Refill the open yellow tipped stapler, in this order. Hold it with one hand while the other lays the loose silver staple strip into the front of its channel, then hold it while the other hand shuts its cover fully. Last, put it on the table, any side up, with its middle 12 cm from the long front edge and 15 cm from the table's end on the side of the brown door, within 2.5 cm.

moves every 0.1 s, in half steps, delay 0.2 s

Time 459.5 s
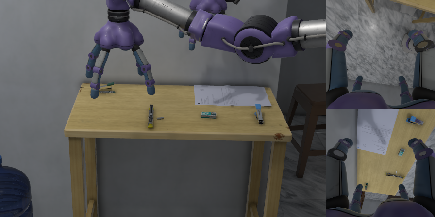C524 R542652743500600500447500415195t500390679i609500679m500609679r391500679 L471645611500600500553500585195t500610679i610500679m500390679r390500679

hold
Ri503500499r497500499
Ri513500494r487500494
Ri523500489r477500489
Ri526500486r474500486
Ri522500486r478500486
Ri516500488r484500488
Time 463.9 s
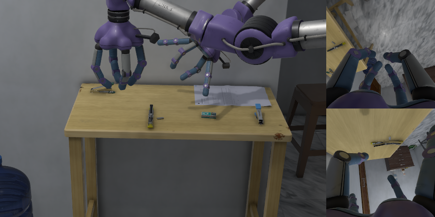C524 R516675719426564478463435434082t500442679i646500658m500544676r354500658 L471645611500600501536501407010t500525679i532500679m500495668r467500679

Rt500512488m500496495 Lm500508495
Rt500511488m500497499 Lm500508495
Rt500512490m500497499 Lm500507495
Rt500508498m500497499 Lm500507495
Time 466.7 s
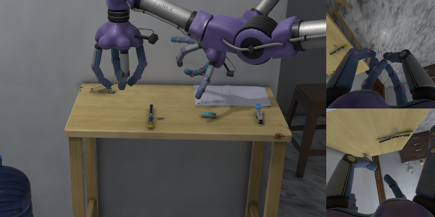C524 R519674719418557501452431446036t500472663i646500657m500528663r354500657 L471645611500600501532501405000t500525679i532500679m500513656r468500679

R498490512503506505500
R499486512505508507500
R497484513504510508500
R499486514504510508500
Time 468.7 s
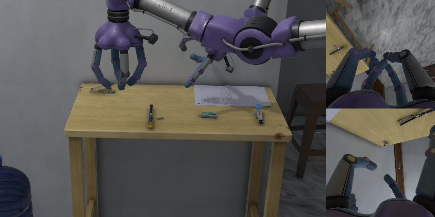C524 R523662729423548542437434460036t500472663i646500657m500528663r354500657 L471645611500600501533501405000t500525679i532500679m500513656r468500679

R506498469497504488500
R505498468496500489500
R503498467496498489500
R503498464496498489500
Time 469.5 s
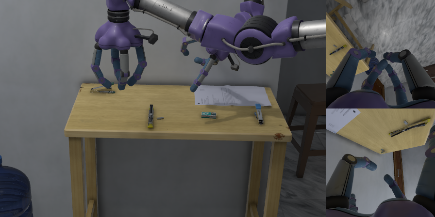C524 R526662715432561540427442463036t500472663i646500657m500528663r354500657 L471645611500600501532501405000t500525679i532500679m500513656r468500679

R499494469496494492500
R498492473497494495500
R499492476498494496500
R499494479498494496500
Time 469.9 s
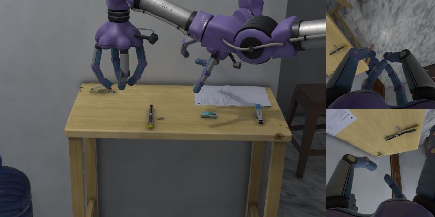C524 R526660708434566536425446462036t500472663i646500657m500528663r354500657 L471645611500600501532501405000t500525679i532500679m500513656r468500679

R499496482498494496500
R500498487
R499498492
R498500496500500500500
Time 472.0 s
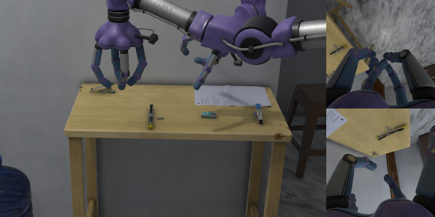C524 R525657702431566530428440464036t500472663i646500657m500528663r354500657 L471645611500600501532501405000t500525679i532500679m500513656r468500679

R468502482502518504500
R461506479502520504500
R451508472501522506500
R436510465498524506500
R428510456498526506500
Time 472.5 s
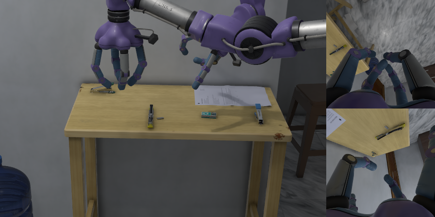C524 R524656702430565529429439466036t500472663i646500657m500528663r354500657 L471645611500600501532501405000t500525679i532500679m500513656r468500679

R420512447498528506500
R407512437495530506500
R397512427
R391512422492532507500
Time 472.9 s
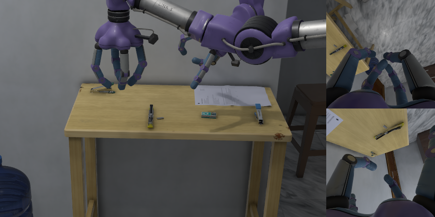C524 R523657701429565528429438467036t500472663i646500657m500528663r354500657 L471645611500600501532501405000t500525679i532500679m500513656r468500679

R389512417
R388512416
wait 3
R388514419
hold
R390514423
R391514429493534509500
R393516433
R408516445501536506500
R422514456506536505500
R424516468
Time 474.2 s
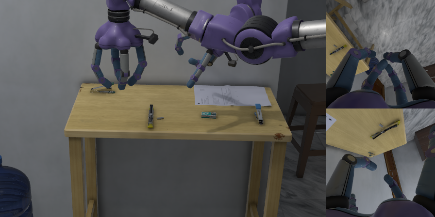C524 R520657700428565525431435470036t500472663i646500657m500528663r354500657 L471645611500600501532501405000t500525679i532500679m500513656r468500679

R426518477507538508500
R430518488508540509500
R450516499515538507500
R483510499
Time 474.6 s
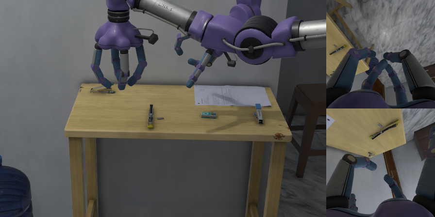C524 R518657700427564523432432472036t500472663i646500657m500528663r354500657 L471645611500600501532501405000t500525679i532500679m500513656r468500679

R496504505527534498500
R498506519528534500500
R500506523527532501500
R503502522524528501500
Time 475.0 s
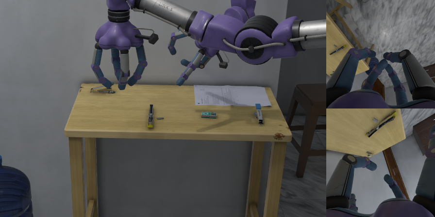C524 R514658703425562524434428477036t500472663i646500657m500528663r354500657 L471645611500600501532501405000t500525679i532500679m500513656r468500679

R505502522522524502500
R504502518516518502500
R505498519516516502500
R505496519512512501500
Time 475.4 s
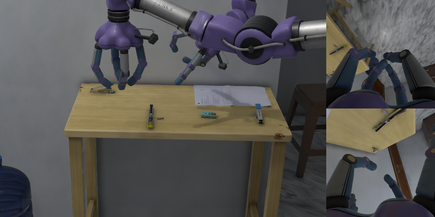C524 R515658710426558533434429477036t500472663i646500657m500528663r354500657 L471645611500600501532501405000t500525679i532500679m500513656r468500679

R506496518508506503500
R508496516
R509496517503500502500
R509492517502498501500
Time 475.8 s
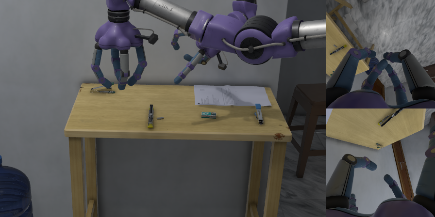C524 R517657715426554541434429476036t500472663i646500657m500528663r354500657 L471645611500600501532501405000t500525679i532500679m500513656r468500679

R509492515502496501500
R508494512500496503500
R508496509499494502500
R508496506
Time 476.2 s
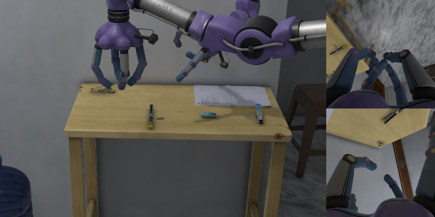C524 R518655718425553541435428474036t500472663i646500657m500528663r354500657 L471645611500600501532501405000t500525679i532500679m500513656r468500679

R509496505498494499500
R506496502498494499500
R506498502498494499500
R507498498498494499500
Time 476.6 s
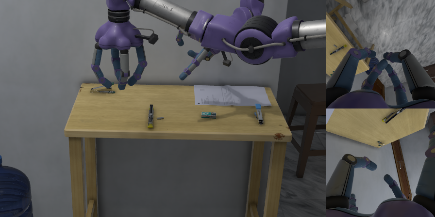C524 R520654719424553538436428472036t500472663i646500657m500528663r354500657 L471645611500600501532501405000t500525679i532500679m500513656r468500679

R508500496498494499500
R508500496498496499500
R508502493498496496500
R506502492497496495500 L498500499
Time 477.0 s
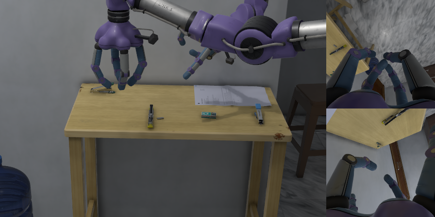C524 R522654719423554534436429470036t500472663i646500657m500528663r354500657 L471645611500600501532501405000t500525679i532500679m500513656r468500679

R506504492497494498500
R506504492497494498500
R506504492498496496500
R506504492498498496500
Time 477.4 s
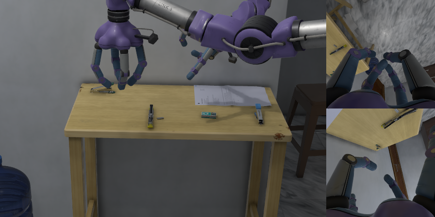C524 R523655718424557531435430469036t500472663i646500657m500528663r354500657 L471645611500600501532501405000t500525679i532500679m500513656r468500679

R506506489498498496500
R508504493498498496500
R506504492498496496500
R505504491
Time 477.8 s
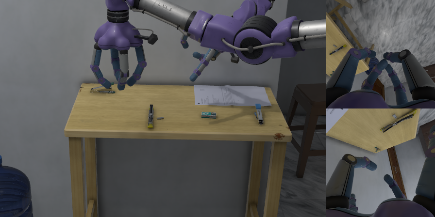C524 R525656716425560528434432469036t500472663i646500657m500528663r354500657 L471645611500600501533501405000t500525679i532500679m500513656r468500679

R506504492497498498500
R505504494498498496500
R504504495
R502504497
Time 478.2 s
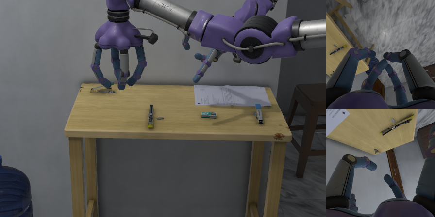C524 R526657714426562526432433468036t500472663i646500657m500528663r354500657 L471645611500600501532501405000t500525679i532500679m500513656r468500679

R502502497498500499500
hold
hold
R500502500
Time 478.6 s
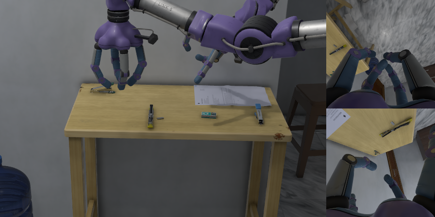C524 R527657713427564525432434468036t500472663i646500657m500528663r354500657 L471645611500600501532501405000t500525679i532500679m500513656r468500679

hold
hold
R500500500488510503500
R500500500475522509500
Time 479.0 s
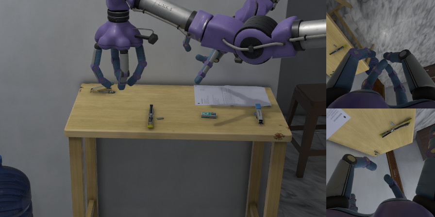C524 R527657713427564525432434469036t500472663i646500657m500528663r354500657 L471645611500600501532501405000t500525679i532500679m500513656r468500679

R499500502462534513500
R500500500452542516500
R500500500466530511500
hold
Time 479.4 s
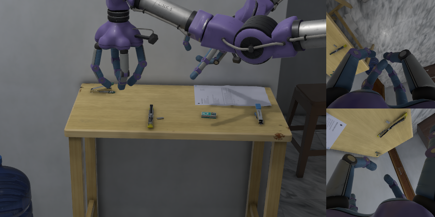C524 R527657713427564525432427490036t500472663i646500657m500528663r354500657 L471645611500600501532501405000t500525679i532500679m500513656r468500679

L500500500
hold
hold
hold
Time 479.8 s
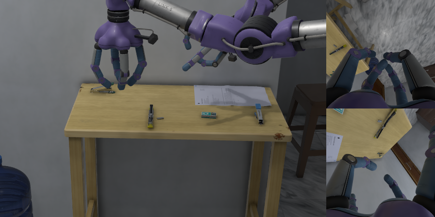C524 R527657713428564525436424511036t500472663i646500657m500528663r354500657 L471645611500600501532501405000t500525679i532500679m500513656r468500679

hold
L502504501
R500498497 L503508502501502498500
R499500494 L505512507505504497500
R500504497498502499500 L510520510511508493500
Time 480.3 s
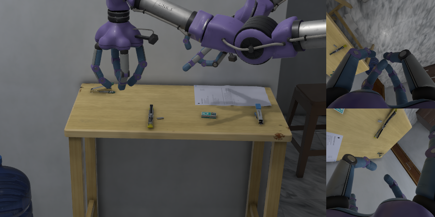C524 R527657713428564525436424510036t500472663i646500657m500528663r354500657 L471646612500600501532501405000t500525679i532500679m500513656r468500679

R499508504497504498500 L514532514517512491500
R496514515497506495500 L519544521523514487500
R494520523495508491500 L523550523527516485500
R492530529492510488500 L527548527531518486500
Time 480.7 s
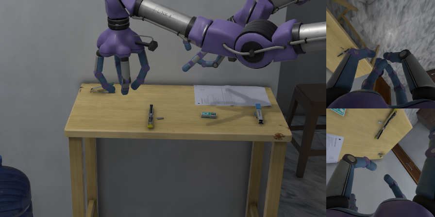C524 R527658714429566525435425512036t500472663i646500657m500528663r354500657 L474651615506599510526508404000t500525679i532500679m500513656r468500679

R487536533490510484500 L527546524533516488500
R481540531489510481500 L528542522534516489500
R476542527489506481500 L527538524534514489500
R472546519488502480500 L527534521536514490500
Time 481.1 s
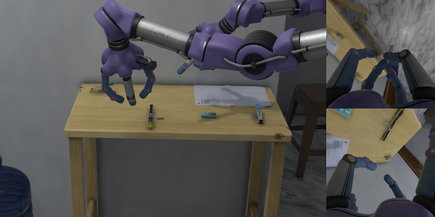C524 R525665720438575525429433522036t500472663i646500657m500528663r354500657 L480661621518594530516527405000t500525679i532500679m500513656r468500679

R469546511489498479500 L528532520536512490500
R463544501491494480500 L526528518537510491500
R461544495491492480500 L525522517538508494500
R460542489489492481500 L523518513538508494500
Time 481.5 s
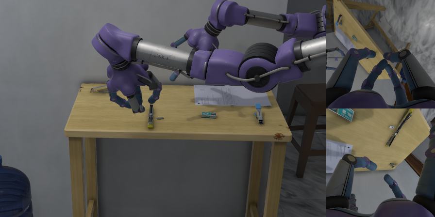C524 R519675723450585517419447527036t500472663i646500657m500528663r354500657 L486667626528582550509550414000t500525679i532500679m500513656r468500679

R458540482491490483500 L520516511538506494500
R457538476494488482500 L519514508539504495500
R458536469494488482500 L518510506540502498500
R459534465494488482500 L514506501540500498500
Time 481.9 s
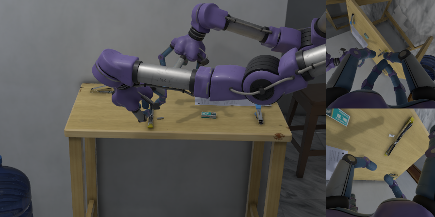C524 R511685720462592507411461523036t500472663i646500657m500528663r354500657 L491670630534564569507571430000t500525679i532500679m500513656r468500679

R459534462496486482500 L511504499540498498500
R459532458498486483500 L509504492538496500500
R462530452499486482500 L507500491539494503500
R464530449499486482500 L504498485539492503500
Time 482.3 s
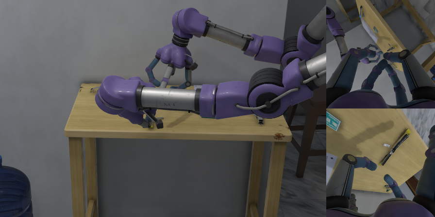C524 R502692712474597499404475515036t500472663i646500657m500528663r354500657 L494671630534542584508588453000t500525679i532500679m500513656r468500679

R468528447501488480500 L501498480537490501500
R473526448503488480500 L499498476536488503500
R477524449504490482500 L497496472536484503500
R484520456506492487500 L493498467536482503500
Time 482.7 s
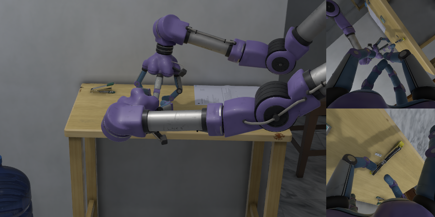C524 R495699701489599496401489505036t500472663i646500657m500528663r354500657 L494670627527518594508597479000t500525679i532500679m500513656r468500679

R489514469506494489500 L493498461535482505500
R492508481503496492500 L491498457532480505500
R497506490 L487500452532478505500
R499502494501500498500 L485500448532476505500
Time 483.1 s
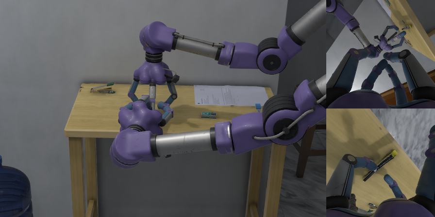C524 R492703692499600499400499499036t500472663i646500657m500528663r354500657 L492668620515494599505600505000t500525679i532500679m500513656r468500679

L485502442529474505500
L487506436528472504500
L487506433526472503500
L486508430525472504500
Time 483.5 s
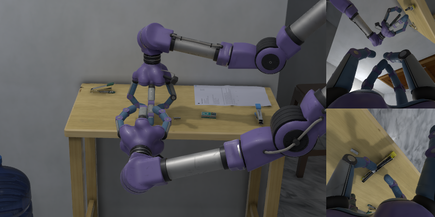C524 R492703691500600500400500499036t500472663i646500657m500528663r354500657 L489667608498473596498596526000t500525679i532500679m500513656r468500679

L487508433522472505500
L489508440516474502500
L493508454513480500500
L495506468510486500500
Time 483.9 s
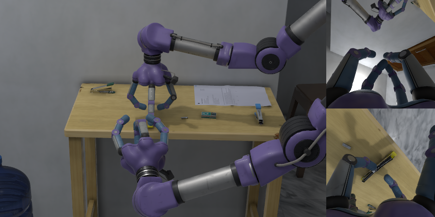C524 R492703691500600500400500499036t500472663i646500657m500528663r354500657 L485668593480458589488591540000t500525679i532500679m500513656r468500679

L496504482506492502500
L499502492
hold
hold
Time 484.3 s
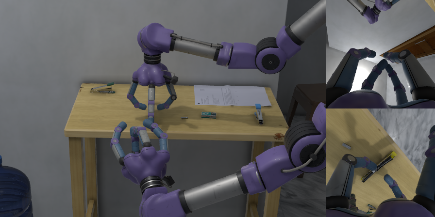C524 R492703691500600500400500499036t500472663i646500657m500528663r354500657 L484669587473453584484588544000t500525679i532500679m500513656r468500679

R499502504t500502500m500497500
R499506507t500502499i499500501m500497498r501500501
R499510512t500505497i496500503m500491495r504500503
R498514516t500501499i500500501m500497498r500500501
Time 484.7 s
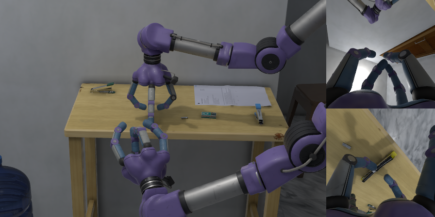C524 R492703692500600500400500499034t500473663i646500657m500526663r354500657 L484669587473453584484588544000t500525679i532500679m500513656r468500679

R498520522t500504498i497500503m500494497r503500503
R497524523t500499501i502500499m500501501r498500499
R497524520t500502499i495500504m500497499r505500504
R498524516t500498502i502500498m500505503r498500498
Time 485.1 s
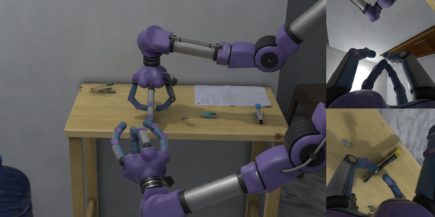C524 R492707696501600500400501499024t500477660i644500659m500521660r356500659 L484669587473453584484588544000t500525679i532500679m500513656r468500679

R499526512t500499502m500504503
R501526506
R499524502
R500520500
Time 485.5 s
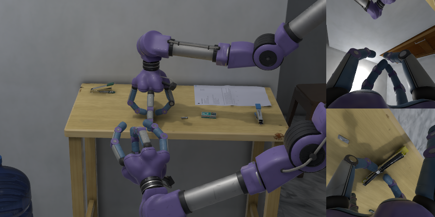C524 R491712699501600500400501499029t500475662i645500659m500524662r355500659 L484669587473453584484588544000t500525679i532500679m500513656r468500679

R500512500
R501508498
hold
Rm500501501
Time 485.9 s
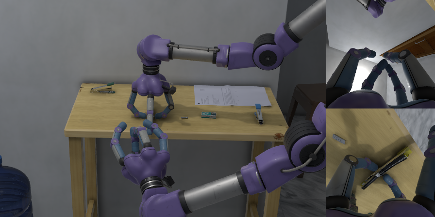C524 R491716699500600500400500499029t500475662i646500658m500524662r354500658 L484669587473453584484588544000t500525679i532500679m500513656r468500679

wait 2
Rt500504501m500496501
hold
Rt500504501
Rt500504501m500496501
Rt500504501m500496501
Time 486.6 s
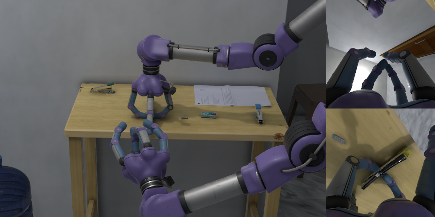C524 R491716699500600500400500499022t500479662i646500658m500521662r354500658 L484669587473453584484588544000t500525679i532500679m500513656r468500679

Rt500504500m500496500
Rt500500499m500499500
Rt500504496i497500503m500492494r503500503
Rt500509493i493500506m500485489r507500506
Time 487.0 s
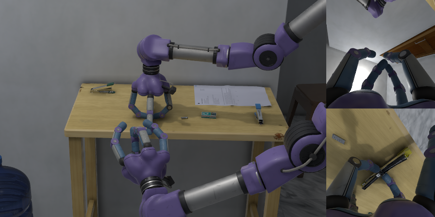C524 R491715699500600500400500498016t500483663i646500658m500518663r354500658 L484669587473453584484588544000t500525679i532500679m500513656r468500679

Rt500512491m500481486
Ri492500506m500483487r508500506
Ri492500506m500483488r508500506
Ri492500506r508500506
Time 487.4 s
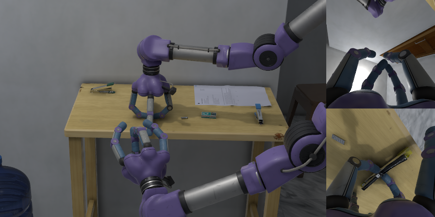C524 R491716699500600500400500499013t500484661i640500663m500516661r359500662 L484669587473453584484588544000t500525679i532500679m500513656r468500679

Ri492500505r508500506
Ri492500505r508500506
Ri492500505
R501502498i492500505r508500506
